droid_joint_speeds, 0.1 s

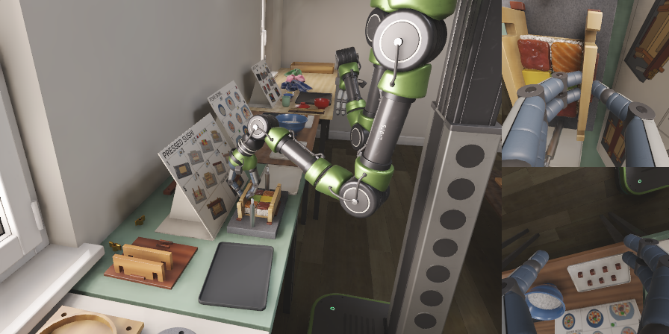R joints 63 1 142 -23 -107 -158, 196 -541 1012, 0 0 -100, 16 99 0, 92, tips 0 -55 145, 12 54 147, -12 54 147. L joints -25 1 114 -15 -82 -157, 475 66 871, -6 0 -100, 100 2 -6, 6, tips 0 13 145, 12 -10 146, -12 -11 146. Torso joints 620. Base. Camera 198 1061 1428, 23 -88 -41, -97 -25 0

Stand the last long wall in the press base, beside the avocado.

[0.00, 0.00, 0.00, 0.00, 0.00, 0.00, 0.27, 0.000, 0.000, 0.000, 0.000, 0.000, 0.000, 0.000, 0.000, 0.000, 0.07, -0.01, 0.10, 0.13, -0.03, -0.02, 1.00, 0.000, 0.000, 0.000, 0.000, 0.000, 0.000, 0.000, 0.000, 0.000, 0.000, 0.000, 0.000, 0.00]
